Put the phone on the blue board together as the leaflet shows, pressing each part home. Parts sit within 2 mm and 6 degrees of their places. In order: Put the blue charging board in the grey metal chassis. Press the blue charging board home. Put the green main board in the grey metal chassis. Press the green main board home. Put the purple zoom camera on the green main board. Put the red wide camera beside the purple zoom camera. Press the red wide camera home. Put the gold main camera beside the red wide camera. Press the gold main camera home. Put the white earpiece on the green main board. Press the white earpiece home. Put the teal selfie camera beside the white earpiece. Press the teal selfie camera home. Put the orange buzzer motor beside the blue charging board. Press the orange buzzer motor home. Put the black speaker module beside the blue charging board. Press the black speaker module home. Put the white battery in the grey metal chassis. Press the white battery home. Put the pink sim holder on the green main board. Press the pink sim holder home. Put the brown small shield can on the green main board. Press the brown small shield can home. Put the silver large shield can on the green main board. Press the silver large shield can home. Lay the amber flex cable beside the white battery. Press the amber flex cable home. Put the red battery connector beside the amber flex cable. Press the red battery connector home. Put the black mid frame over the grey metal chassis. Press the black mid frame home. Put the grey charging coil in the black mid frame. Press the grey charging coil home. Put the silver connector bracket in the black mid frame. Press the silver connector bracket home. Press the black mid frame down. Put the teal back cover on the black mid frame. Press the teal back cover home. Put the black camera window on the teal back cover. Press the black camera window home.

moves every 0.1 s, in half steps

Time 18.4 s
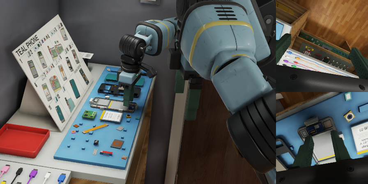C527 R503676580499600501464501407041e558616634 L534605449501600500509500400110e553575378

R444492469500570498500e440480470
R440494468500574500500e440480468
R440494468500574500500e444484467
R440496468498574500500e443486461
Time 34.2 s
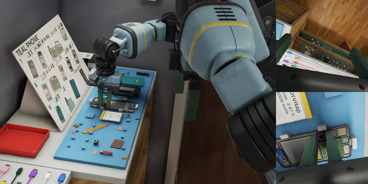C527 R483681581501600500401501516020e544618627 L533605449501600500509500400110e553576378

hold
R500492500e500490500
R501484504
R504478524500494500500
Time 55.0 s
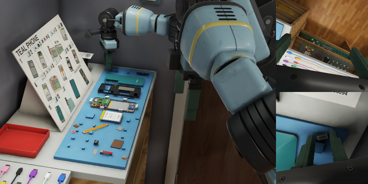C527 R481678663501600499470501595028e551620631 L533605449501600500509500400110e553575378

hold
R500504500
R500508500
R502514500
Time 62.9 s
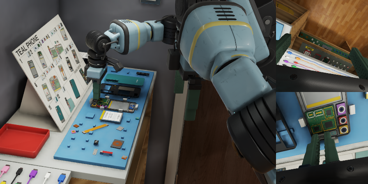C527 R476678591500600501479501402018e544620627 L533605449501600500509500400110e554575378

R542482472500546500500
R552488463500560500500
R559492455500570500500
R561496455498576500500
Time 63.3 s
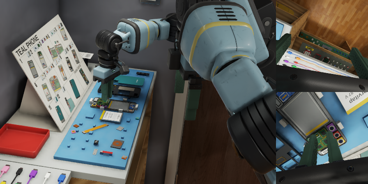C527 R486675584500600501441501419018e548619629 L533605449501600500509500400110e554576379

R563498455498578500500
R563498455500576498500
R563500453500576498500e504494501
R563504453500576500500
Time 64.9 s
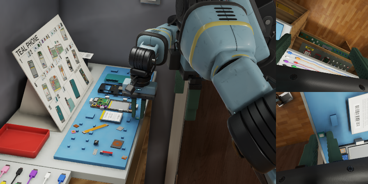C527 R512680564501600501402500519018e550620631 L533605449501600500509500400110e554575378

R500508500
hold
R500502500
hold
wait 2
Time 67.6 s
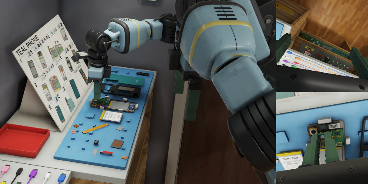C527 R475676586501600500512500599011e541619625 L533605449501600500509500400110e554575378

R491510506
R498508500
R500506500
R500504500
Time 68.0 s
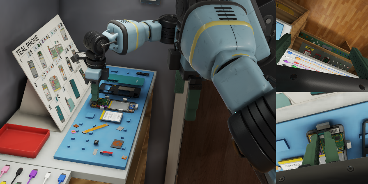C527 R474678586500600499516500599011e541619625 L533605449501600500509500400110e554575378

hold
hold
hold
R502506500500500502500
R502512500501498504500
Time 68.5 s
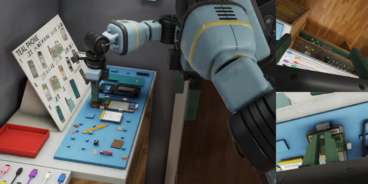C527 R474678586500600500516500599011e541619625 L533605449501600500509500400110e554575378

R502510500
R500506498
hold
hold
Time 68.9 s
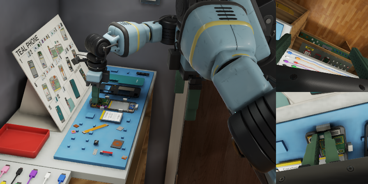C527 R474680586499600500515500599011e541620625 L533605449501600500509500400110e554575378

R500500500500500500504
hold
hold
R500498500
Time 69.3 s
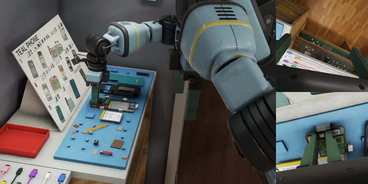C527 R474680586499600500515500599015e541620625 L533605449501600500509500400110e554575378

R500494500
R498494500500502498500
hold
hold
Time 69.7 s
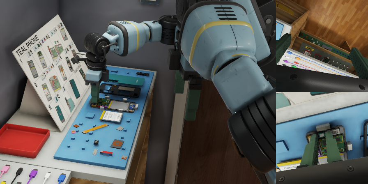C527 R474679586500600500516500599015e541620625 L533605449501600500509500400110e554575378

hold
R500500502500500500485
hold
R500502500
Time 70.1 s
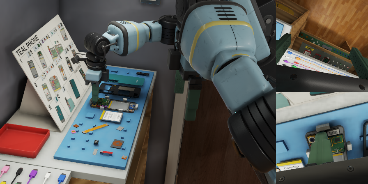C527 R474679587500600500516500599000e541620625 L533605449501600500509500400110e554575378

hold
R500504500
R500508500
R500512500
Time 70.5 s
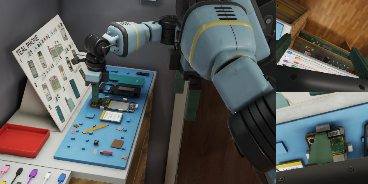C527 R474680586500600500516500599000e541620625 L533605449501600500509500400110e554575378

R500512500
R500510500
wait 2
R500498500
R502486498500498498519
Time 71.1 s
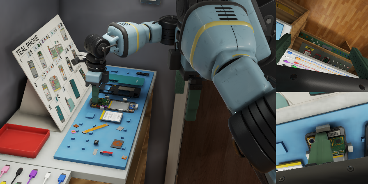C527 R474680586500600500516500599000e541620625 L534605448501600500509500400110e554575378

R508476478500490500500
R516474455500480500500e488484492
R526480427500468500500
R533486407500458500500
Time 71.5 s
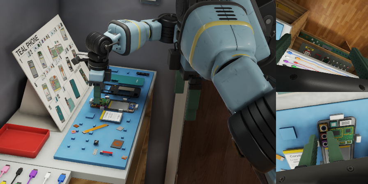C527 R477675577500600500502500600019e539618624 L534605449501600500509500400110e554575378

R538490394500450500500
R542492389500448500500
R541496387500448500500e452490456
R541498385500448498500e446490446
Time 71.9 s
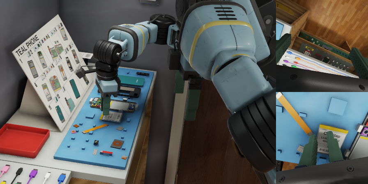C527 R485674553499600500465500594019e530617616 L533605449501600500509500400110e554575378

R541498385500448498500e445494440
R541502387500446500500e446494434
R541504387500446500500
R541506387500448500500
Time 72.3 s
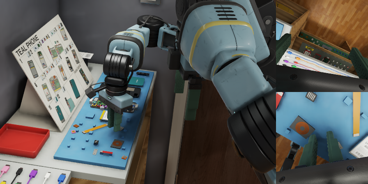C527 R494674529500600501431499572019e518615602 L533605449501600500509500400110e554575378

R538508392498452498500
R532510403498456498500
R526516425500466500500
R519522448500476500500e482508452
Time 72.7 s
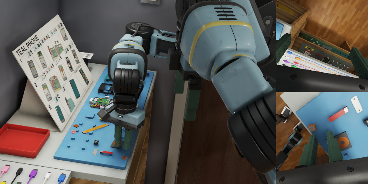C527 R501676508500600501411500546019e509617584 L533605448501600500509500400110e554575378

R510516474498488500500e492502479
hold
hold
R500500500500500500500
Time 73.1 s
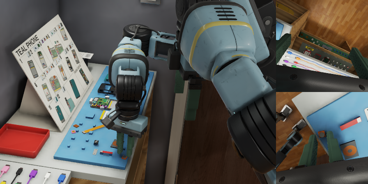C527 R502678504500600500409500542019e508617581 L533605449501600500509500400110e554575378

R500500500
R500502500
R500508500
R500516500
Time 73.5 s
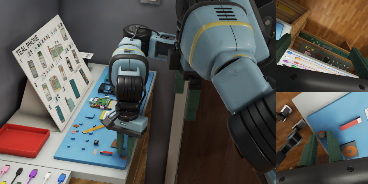C527 R502679504500600500409500541019e508618581 L533605449501600500509500400110e554575378

R500516500
R500514500
R500510500
R500508500
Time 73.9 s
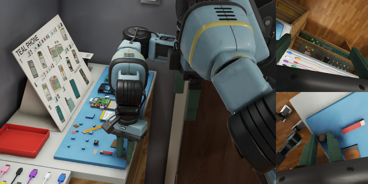C527 R502682504500600500409500541019e508620581 L533605449501600500509500400110e554575378

hold
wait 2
R500504500500500500491
hold
hold
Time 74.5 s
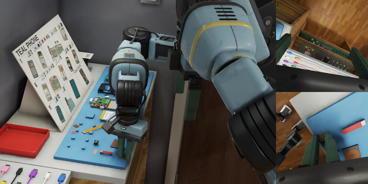C527 R503682504500600500409500541013e508620581 L534605449501600500509500400110e554575378

hold
R498496502
R498482502500500500497
R500472512500498500500
R503474532500496500500
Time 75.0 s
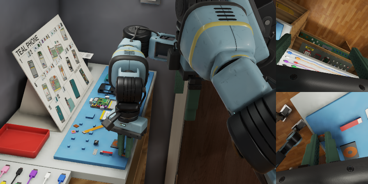C527 R502679505500600500409500541012e508618582 L533605448501600500509500400110e554575378

R504482560500494500500
R503486587500490500500
R504490605500488498500
R508494614500488498500e565494606
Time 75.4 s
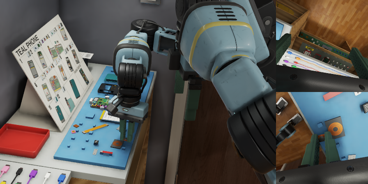C527 R503676522500600500406500535012e516617599 L533605449501600500509500400110e554575378

R508496616500488500500
R506496617502488500500
R506500617502488500500
R504500617500488500500
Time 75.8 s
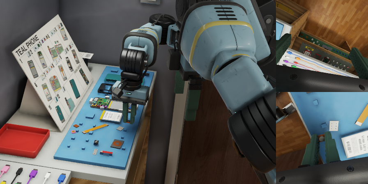C527 R505675548500600500404500526012e534617620 L533605448501600500509500400110e554575378

R505502613500488500500
R506504606502488500500
R503506589502490500500
R501512565500492500500
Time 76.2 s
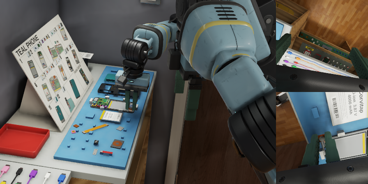C527 R506676571500600500402500518012e553619632 L534605449501600500509500400110e554575378

R501514540
R501512518
R501508504502500500500
R500506498
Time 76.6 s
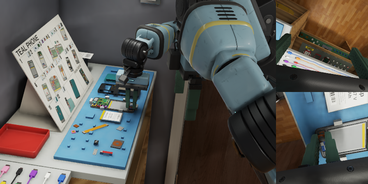C527 R506678576500600500401500516012e557620634 L533605449501600500509500400110e554575378

R500504498
hold
hold
hold
R500508500
